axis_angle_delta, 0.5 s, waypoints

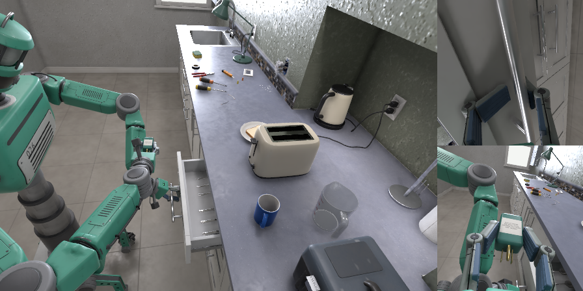R 470 -48 1102, 8 98 -18, 99 -9 -6, 36. L 577 -60 800, 78 1 -63, -63 -1 -78, 24. Base. Camera 547 -754 1701, 20 74 -65, 98 -19 8

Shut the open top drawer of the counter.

right position: -1.4 1.5 1.6; rotation: 0.16 -0.05 0.99 8.3; gripper: 2.2
left position: 11.6 0.2 0.1; rotation: -0.05 -1.00 0.00 3.4; gripper: 2.1
